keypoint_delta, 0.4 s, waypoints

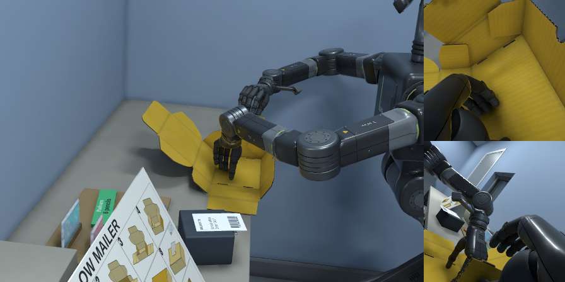R 176 526 1580, -29 71 -64, -29 -71 -65, 47, tips 15 16 125, 21 78 125, 4 78 125, -12 78 121, -27 80 109. L 112 663 1438, 0 100 -3, 6 -3 -100, 47, tips 15 -16 124, 21 -78 125, 4 -78 125, -12 -78 122, -28 -80 109. Base. Camera 1502, 3 37 93, 100 -8 0

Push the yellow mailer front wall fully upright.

R533495486502515527484515515t500496500i500504500m500504500r500504500l500504500 L501511501501498488500503497t500500500i501496501m500500500r500500500l500500500 B500500500
